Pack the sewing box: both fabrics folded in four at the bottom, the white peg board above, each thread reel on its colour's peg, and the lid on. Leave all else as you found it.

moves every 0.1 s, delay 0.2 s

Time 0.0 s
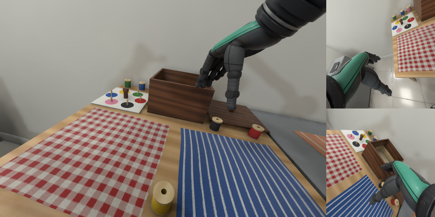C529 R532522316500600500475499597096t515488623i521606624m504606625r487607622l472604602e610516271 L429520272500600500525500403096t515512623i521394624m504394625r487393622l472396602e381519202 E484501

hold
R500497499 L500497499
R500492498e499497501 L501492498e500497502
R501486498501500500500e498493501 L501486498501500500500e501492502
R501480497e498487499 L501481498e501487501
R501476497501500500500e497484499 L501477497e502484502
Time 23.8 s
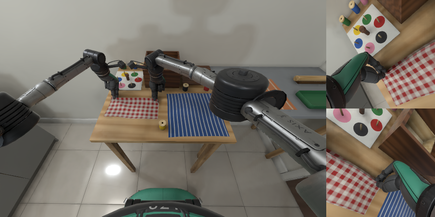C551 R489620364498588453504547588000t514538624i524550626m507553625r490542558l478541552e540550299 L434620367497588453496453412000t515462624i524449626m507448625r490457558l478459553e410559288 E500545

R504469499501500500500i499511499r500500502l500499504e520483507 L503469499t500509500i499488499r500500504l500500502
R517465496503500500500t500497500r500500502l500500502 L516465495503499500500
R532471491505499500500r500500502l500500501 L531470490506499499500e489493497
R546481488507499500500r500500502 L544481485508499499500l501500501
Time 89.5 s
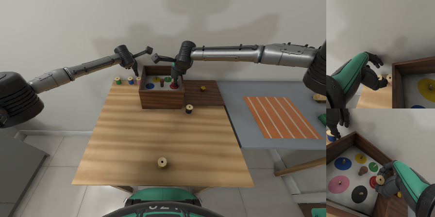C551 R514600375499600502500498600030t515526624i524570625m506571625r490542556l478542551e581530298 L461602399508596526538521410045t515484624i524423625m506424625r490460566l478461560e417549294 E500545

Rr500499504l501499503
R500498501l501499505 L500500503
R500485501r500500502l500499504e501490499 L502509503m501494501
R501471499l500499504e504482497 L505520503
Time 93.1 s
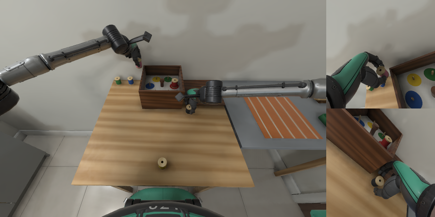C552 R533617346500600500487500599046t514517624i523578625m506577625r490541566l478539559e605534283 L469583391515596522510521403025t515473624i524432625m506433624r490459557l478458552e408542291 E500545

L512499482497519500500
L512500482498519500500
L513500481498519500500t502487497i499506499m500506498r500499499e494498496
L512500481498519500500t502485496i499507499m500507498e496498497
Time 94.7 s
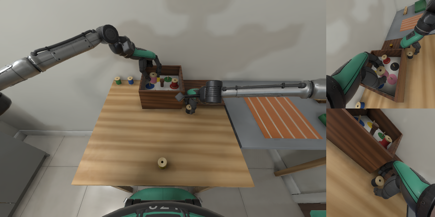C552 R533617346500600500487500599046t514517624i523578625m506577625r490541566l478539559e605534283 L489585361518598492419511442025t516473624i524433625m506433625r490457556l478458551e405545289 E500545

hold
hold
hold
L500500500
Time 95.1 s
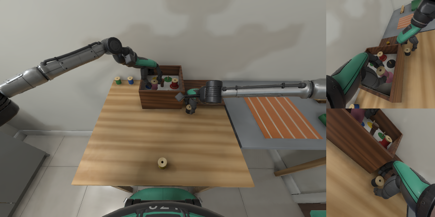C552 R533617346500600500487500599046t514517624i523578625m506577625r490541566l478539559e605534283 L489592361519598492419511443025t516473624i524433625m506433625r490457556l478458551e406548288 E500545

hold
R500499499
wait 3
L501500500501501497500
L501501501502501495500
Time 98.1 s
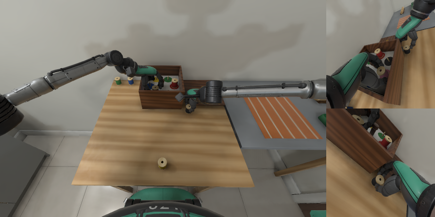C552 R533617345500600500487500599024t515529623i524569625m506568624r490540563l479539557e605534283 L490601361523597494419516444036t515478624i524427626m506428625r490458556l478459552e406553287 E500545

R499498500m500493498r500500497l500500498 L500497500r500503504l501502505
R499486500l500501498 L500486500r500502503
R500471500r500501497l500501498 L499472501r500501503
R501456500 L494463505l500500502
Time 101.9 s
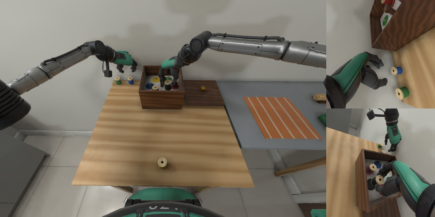C552 R506592361500600500418500558024t515528624i524568625m506567625r490543556l478542551e590531294 L450601398482587546407500462039t515480624i524426626m506426626r490460566l478461560e410550291 E500545

R503503500 L502530500
R501505500 L502529500
R500508499 L501525500
R500511499 L500516500
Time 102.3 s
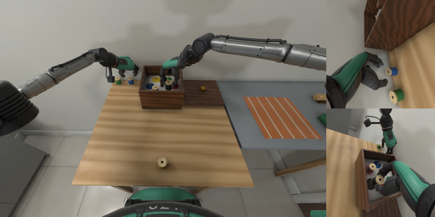C552 R507592361497600500418497558024t516528624i524568625m506567625r490543556l478542551e591532293 L450610399482587546407500462045t515483624i524423626m506422626r490460566l478461560e413554291 E500545

R500512500 L500507499501500501500
R500512500e498502501
R500511499
R500508500
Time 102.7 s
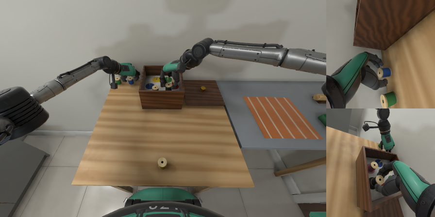C552 R507596361497600500418498558024t516528624i524568625m506567625r490543556l478542551e591534293 L451617399481587546407500462045t515483624i524423626m506422626r490460566l478461560e416557291 E500545

hold
L500500500
hold
hold
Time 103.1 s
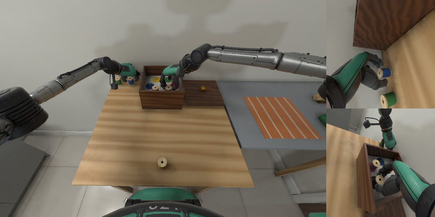C552 R507600361497600500418498558024t516528624i524568625m506567625r490543556l478542551e591535294 L451618399481586546407500462045t515483624i524423626m506422626r490460566l478461560e415557291 E500545

Rt501507498i499496499m500497499 Lt500493500i500506500m500506500
Rt499500500i500499500m500499500 Lt500488500i500512500m500512500
Rt500499500i500501500m500501500 Lt501496500i500502500m500502500
Rt500499500i500502500m500502500 Lt501491498i499504499m500504498r500500498l501500498
Rt500499500i500503500m500503500 Lt500497500i500504500m500505500r499500500l501500500
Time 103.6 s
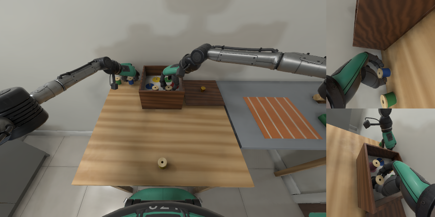C552 R507600361497600500418498558026t515527624i524568625m506568625r490543556l478542551e591535294 L451618399481586546407500462029t515475625i524431626m506430626r490460566l478461560e416557291 E500545

Rt500498500i500503500m500503500 Lt500497499i500504499m500503499
Rt500494500i500504500m500504500r500498503l501498502 Lt501491498i499505499m500505499r500500498l500500498
Rr500497504l500499503 Lt502483495i499507498m500506497
Rm500502500r500498506l501498505 Lt501484496r500500497l501500497
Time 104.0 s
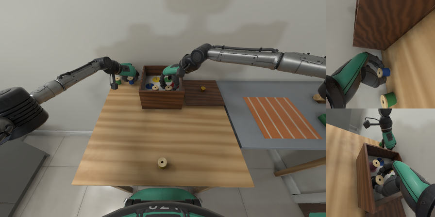C552 R507600362497600500418498558032t515525624i524572625m506571625r490543556l478542551e591535294 L451618399481586546407500462026t515474624i524433625m506432625r490460566l479461560e415557291 E500545

Rm500501500l500499504 Lt501485496i499508498m500508498r500500497l501499497
R500492499t500499500
R500477499r500500502l500500502 Lr500500497l500500498
R499467495501497501500r500500502 L500491500m500508497r500499497l500500498
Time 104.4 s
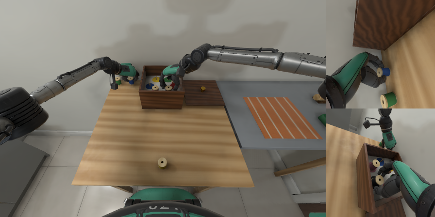C552 R507600361497600500418498558039t515520624i524574625m506574625r490540562l478540556e591535294 L451618399481586546407500462024t515471624i524433625m506432625r490460561l479460555e416557291 E500545

R498467486501493501500r500500502l500500502 L500477500
R498478475502488500500r500500502e513492492 L501461499500499500500r500499498l500499498e486480500
R497493466503484501500l501500501e516498490 L504450496500498500500
R497504462503482501500 L508445493500496500500
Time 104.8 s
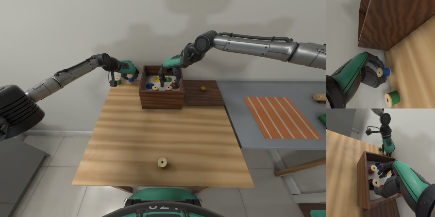C552 R507588358496600501415496552039t515520624i524574625m506574625r490540565l478540559e593531292 L451612399481586547408500462024t515472624i524433625m506432625r490459558l479460553e414556291 E500545

R497507461503481502500l501499501 L513445491499494500500r499499499l500499499
R497507461503481502500 L519450487499490500500
R497508461502481502500 L527460481500486500500
R496508461502481502500e509508492 L533473476500483500500r500499499
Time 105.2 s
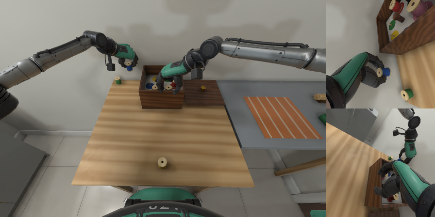C552 R506589343494600505404492529039t515520624i524574625m506574625r490540566l479539560e600532288 L455589396478587545410500456024t515472624i524433625m506432625r490458557l478459552e408545290 E500545

R496508461502481502500e509507492 L537487473500481500500
R497507462502481503500e508508492 L538496472500481499500
R497508462502481503500 L538500472500480499500
R497506463502481503500 L535506475500482500500
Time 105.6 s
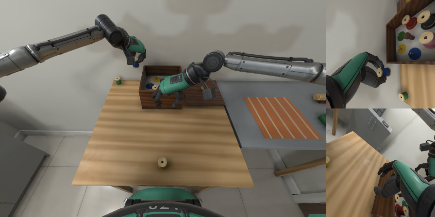C552 R504592327490599507401489502039t515520624i524574625m506574625r490540566l479539560e604536284 L468580386467586539424500435024t515472624i524433625m506432625r490457556l478458551e407538291 E500545

R497507462501481503500 L529517479499485500500
R497507462501481503500 L518525486499490500500
R497507462501481503500e503507497 L508528494e508509503
R497507462501481503500e501506498 L502523498
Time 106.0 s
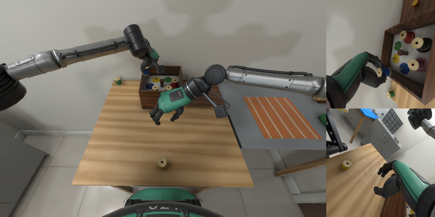C551 R502595311483598506404485474039t515520624i524574625m506574625r490540566l479539560e607540281 L481585376460587530441500419024t515472624i524433625m506432625r490457556l478458551e414539295 E500545

R496508462501482503500e500508499 L500512500
R496507462501482504500e499509499
R497507462500481504500e498509500
R498506467500483503500
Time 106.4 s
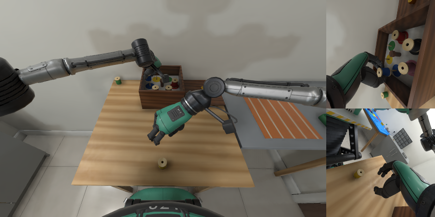C552 R501598295478597504415483450039t515520624i524574625m506574625r490540566l479539560e608543280 L482592375459587529443500418024t515472624i524433625m506432625r490457556l478458551e417542295 E500545

R498505474500487502500
R498503483500491502500
R499501492
hold
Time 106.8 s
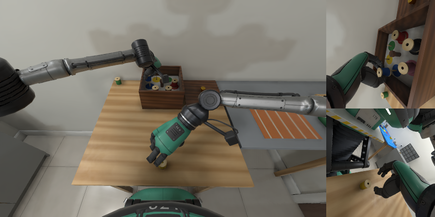C552 R500601283473596499429480433039t515520624i524574625m506574625r490540566l479539560e607547280 L482592375459587529442500418024t515472624i524433625m506432625r490457556l478458551e417542295 E500545

R500500500
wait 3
R500500500
hold
hold
R500511501t500497500i500503500m500503500 L502500498499500499500
R500522502 L504501496498500498500
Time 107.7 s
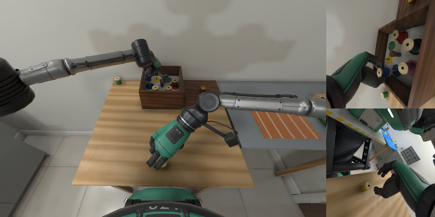C552 R500601282473596498431479431039t515520624i524574625m506574625r490540566l479539560e607547280 L482592375459587529442500418024t515472624i524433625m506432625r490457556l478458551e417542295 E500545

R500529502 L504503496498500498500
R501529501m500501500e496510501 L502504498
R500526500 L500506500
R500521500 L499509500
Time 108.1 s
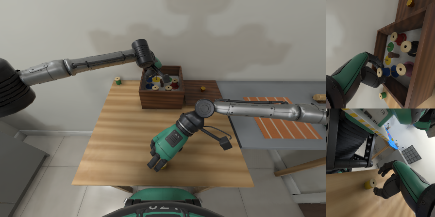C552 R500611282473596498431479431045t515517624i524577625m506577625r490540566l479539560e606551280 L483593374461588527442499418024t515472624i524433625m506432625r490457556l478458551e417542295 E500545

R500512500 L500511500
L500513499
L500512499
L500510500
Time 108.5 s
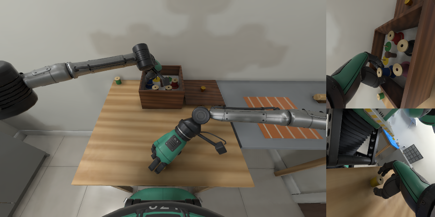C552 R500618282473596498431479431045t515517624i524577625m506577625r490540566l479539560e605554280 L483597374461588527442499418024t515472624i524433625m506432625r490457556l478458551e417544295 E500545

L500506500
hold
hold
hold
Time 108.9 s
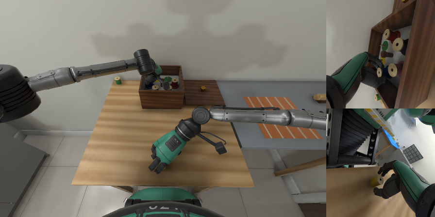C552 R500618282473596498431479431045t515517624i524577625m506577625r490540566l479539560e605554280 L483601374461588527442499418024t515472624i524433625m506432625r490457556l478458551e417546295 E500545

Rt500505500i500495500m500495500 Lt501492498i500503499m500504498
Rt500511500i500489500m500489500 Lt499500500i500501500m500501500
Rt500502500i500497500m500498500 Lt500501500i500499500m500499500
Rt500505499i499498499m500498499r500500499l500500499 Lt500501500i500498500m500498500
Rt500500501i500498500m500498500r499500500 Lt500501500i500497500m500498500
Rt500503500m500496500r500500501 Lt500502500i500497500m500497500
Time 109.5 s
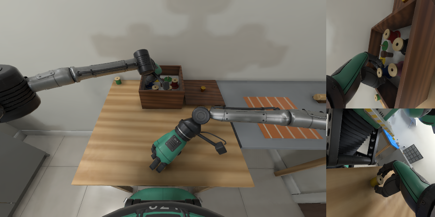C552 R500618282473596498431479431031t515524624i524570625m506570625r490540566l479539560e605554280 L483601374461588527442499418027t515474624i524433625m506431625r490457556l478458551e417546295 E500545

Rt500503501i500497501m500496501r500500501 Lt500506500i500496500m500495500r500500503l500501501
Rt500502500i499499500m500499500 Li500496500m500497500r500501504l501503503
Rt501508498i499497499m500497499r500500498l500501499 Lt500504500r500503504l501502505
Rt501515496i499493498m500495497r500500497l501500497 Lt500502500r500502505l500501503
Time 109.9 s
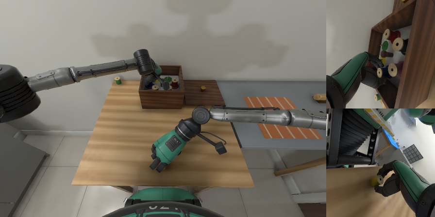C552 R500618282473596498431479431028t515525624i524568626m506568625r490540566l479539559e605554280 L483600374461588527442499418033t515476624i524429625m506427625r490458557l478459552e417546295 E500545

R500492499t501516495i499492498m499494497r500500497l501500497 L500492500r500500504l500500502
R500478500t501516496i499490498m499493498r500500497l501500497 L500478500r500499503l500500502
R500466505500502500500r500500497 L496465502r500500502
R499459514500505499500m500493498r500500497l500500498e504481502 L488460505r500500502l501500502e492480499
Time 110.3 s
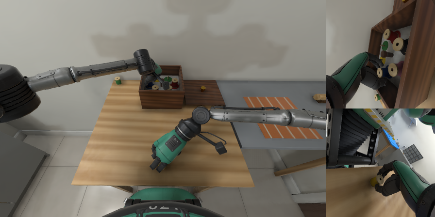C552 R500617282473596498431479431024t515528624i524568625m506566624r490540564l479539557e605554280 L483600374461588527442499418039t515480624i524426625m506426625r490460563l478461556e417546295 E500545

R497460526500509499500r500500497l500500498e502480504 L476465511
R496465538499513500500e501483504 L463475518r500500501l500500502
R496471545499516500500t501514496i499492498m500495498r500501497l500501498e499487504 L453487522500501500500l500500501
R496473547500517500500t501513497e497488505 L450494524501503499500
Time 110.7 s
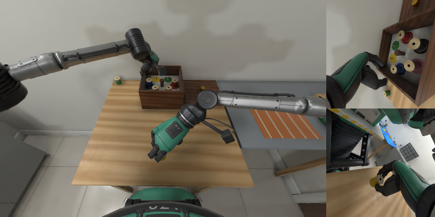C552 R499601288473596500426480436024t515528624i524567626m506566625r490540560l479539554e606547281 L478585376461588527442500418039t515480624i524426625m506426625r490459565l479461558e414539294 E500545

R495473547501517500500i499493498m500496499e496487506 L450502523503506498500
R495475547501517500500t501512497r500501499l500501499e494488507 L452512520505510497500
R495478549501518499500e491488509 L455521518506513496500
R496484550501518499500r499501499l500501499e489489510 L459528517506516495500
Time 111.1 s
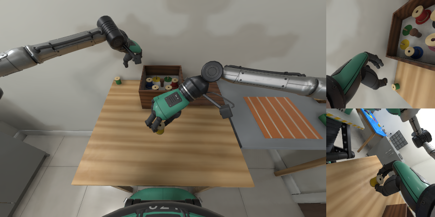C552 R498589307474596506413479455024t515527624i524567625m506566625r490541557l479540552e605541283 L459582385464588530439501421039t515480624i524426625m506426625r490460566l478461559e405538289 E500545

R496490550501518499500r499501499e489490510 L463531515506516495500
R496495548501517498500e485491512 L466529514506515495500
R495499546501517498500e484492512 L469526512505513495500
R495500548501518498500e481492513 L474521511505511496500
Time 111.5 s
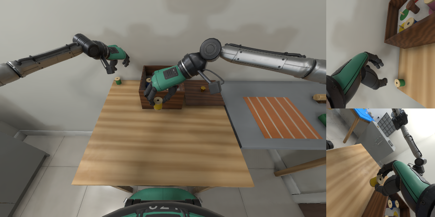C552 R496582328477597512404480478024t515527624i524567625m506566625r490542556l478541551e601537287 L442592393477587543424511436039t515480624i524426625m506426625r490460566l479461559e398543283 E500545

R495500550501518498500e478492514 L481517508504509497500
R495500551501518497500 L490509504
R495501552501519497500 L498503501501502499500
R495501552501519497500
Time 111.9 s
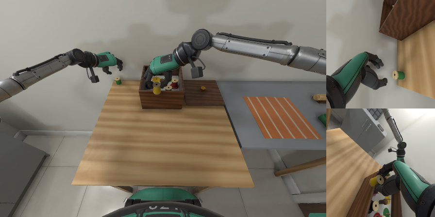C552 R494582348484597517401483502024t515527624i524567625m506566625r490542556l478542551e593534292 L431602398489585552416520450039t515480624i524426625m506426625r490460566l479461559e399552282 E500545

R495500552501519498500e466492514
R495500553500519498500e462494513
R495503551500518497500e459497510
R496512542500515497500
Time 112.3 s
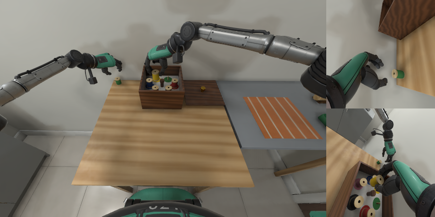C552 R492582369492598519405487528024t515527624i524567625m506566625r490542556l478542551e580531298 L431602398491585552415521451039t515480624i524426625m506426625r490460566l479461559e399553282 E500545

R497519532501512498500
R498527517
R500525505
R501516500
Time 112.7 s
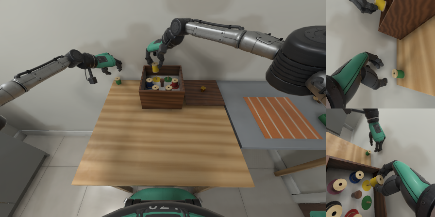C552 R491586387499598519413490549024t515527624i524567625m506566625r490542556l478542551e564533302 L431602398491585552415521451039t515480624i524426625m506426625r490460566l479461559e400553282 E500545

R500505499 L500499499
hold
hold
R503500501501500504500 L501510500t500503500i500497500m500497500
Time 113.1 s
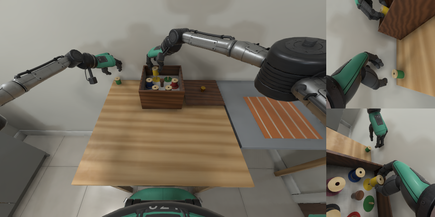C552 R490593388500598520414490550024t515527624i524567625m506566625r490542556l478542551e562536302 L431602398491585552415521451039t515480624i524426625m506426625r490460566l479461559e399553282 E500545

R505500502500500507500t500512497m500496499r500501500 L502521500
R505501502500500506500 L503530499
R502503501500500503500 L502530500
R500506500 L500527499
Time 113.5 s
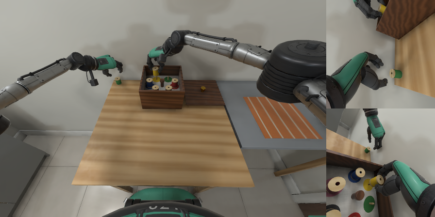C552 R491593389495598520415485550024t515527624i524567625m506566625r490542556l478542551e565538302 L431606398491585552415521451044t515482624i524424625m506424625r490460566l479461559e401555282 E500545

R499509499 L500521499
R499511499t501511497 L500512499
R500513500 L501504500
R501512500i499494498
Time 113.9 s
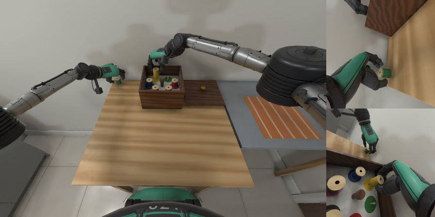C552 R491595389493598520415483550024t514527624i524567625m506566625r490543556l478542551e565540301 L431617398491585552415521451045t515483624i524423625m506423625r490460566l479461559e404561283 E500545

R500510499
R500506499t502513497i499493499
Rt502514496i499492498m500495498
R500499500t502515496m500494498
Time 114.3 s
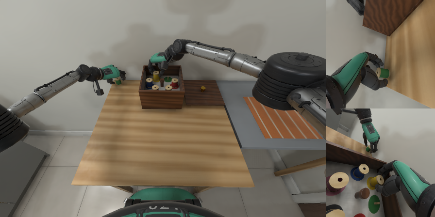C552 R491600389493598520415483550024t514527624i524567625m506566625r490543556l478542551e564543301 L431619398491585552415521451045t515483624i524423625m506423625r490460566l479461559e405561283 E500545

Rt501514496m500495498
Rt501510498i499494499m500496499 Lt500497500i500503500m500503500
Rt500504500i500498500m500499500 Lt500491500i500508500m500508500
Rt500499500i500501500m500501500 Lt500495500i500506500m500506500
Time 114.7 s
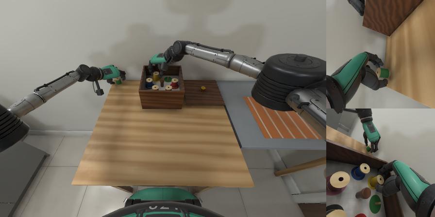C552 R491601389493598520415483550024t514528624i524567625m506566625r490543556l478542551e564543301 L431619398491585552415521451045t515483624i524423625m506423625r490460566l479461559e405561283 E500545

Rt500499500i500501500m500501500 Lt500495500i500502500m500502500
Rt500499500i500502500m500502500 Lt500500501i500502500m500502500
Rt500498500i500502500m500503500 Lt500497500i500505500m500505500
Rt500494500i500505500m500506500r500499501l500499501 Lt500496500
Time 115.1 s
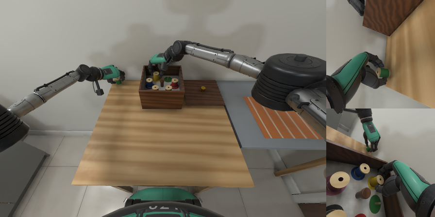C552 R491601389493598520415483550027t514526625i524569625m506567625r490543556l478542551e564543301 L431619398491585552415521451032t515477624i524429625m506429625r490460566l479461559e405561283 E500545

Rt501494500r500499504 Li500501500m500501500
Rl501498505 Lt500491498i499502499m500502499r500500499l500500499
Rm500502500r500499507l501499504 Lt501486496i499505498m500505497r500500497l501500497
R500497500m500501500 L500497500t501485496i499507498m500507497
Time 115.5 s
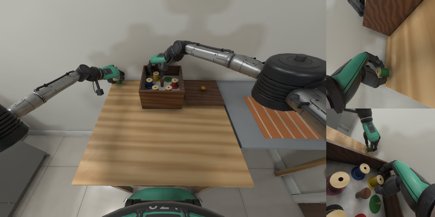C552 R491601389493598520415483550037t514521625i524573626m506573625r490542558l478541552e564543301 L431619398491585552415521451028t515475625i524433625m506432626r490460566l479461559e405561283 E500545

R500486500r500499504l500500502e502489501 L500485500t501486496i499508498m500508497r500500497l501499497
R501472500500501500500r500500502 L501470500t501486496r500500497
R508464498499504500500l500500502 L508458499500501500500t501485496i499508498l500500498e486476499
R516466496498507499500r500500501 L518454496r500500497l500500498
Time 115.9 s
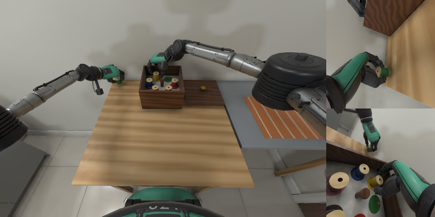C552 R491599389493598520415483550040t515519625i524574626m506574625r490540564l478540556e564542301 L431617398491585552415521451025t515472624i524433625m506433625r490460563l479461556e404560282 E500545

R527478495497512499500l500500502 L530456495t501484496i499509498l500499498
R534491494496516499500 L539461494500501500500r500499497l500499498
R538499493496518500500e528478491 L543465494500502500500i499508498l500499498
R538499493496518500500l501500501e525478490 L545467494499502500500
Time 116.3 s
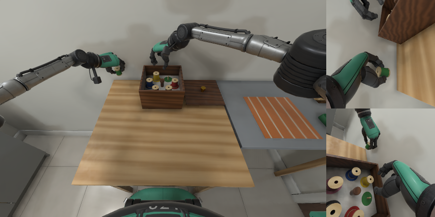C552 R497586388495598519420485558040t515519625i524574626m506574625r490540566l478539558e572532301 L438599397491585553415521452024t515473624i524433625m506433624r490460559l479460553e399551283 E500545

R538499493496518500500e522481490 L547472493499502501500r500499498l500499499
R537499493496518500500 L550479492499502502500
R537499493496518500500 L554488492499502502500
R538499494496518500500 L555495492499502502500r499499499e522492516
